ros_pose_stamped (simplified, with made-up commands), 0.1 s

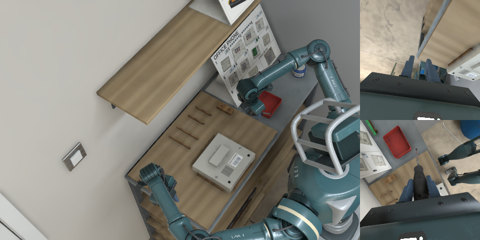R 402 -159 216, -8 -27 -96, -95 30 -1, 33. L 461 336 149, -34 -6 -94, 16 -99 1, 30. Base. Camera -26 770 1639, 38 -42 -82, -81 -59 -8
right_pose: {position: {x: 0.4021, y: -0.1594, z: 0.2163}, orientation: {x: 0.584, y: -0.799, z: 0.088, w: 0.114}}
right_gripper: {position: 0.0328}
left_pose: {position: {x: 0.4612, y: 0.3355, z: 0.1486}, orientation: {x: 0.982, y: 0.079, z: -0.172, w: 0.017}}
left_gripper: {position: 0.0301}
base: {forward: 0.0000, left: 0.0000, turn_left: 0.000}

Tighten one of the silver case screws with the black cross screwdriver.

right_pose: {position: {x: 0.4039, y: -0.1096, z: 0.2320}, orientation: {x: 0.688, y: -0.725, z: 0.005, w: 0.005}}
right_gripper: {position: 0.0000}
left_pose: {position: {x: 0.4615, y: 0.3358, z: 0.1481}, orientation: {x: 0.982, y: 0.079, z: -0.172, w: 0.016}}
base: {forward: 0.0000, left: -0.0001, turn_left: 0.000}
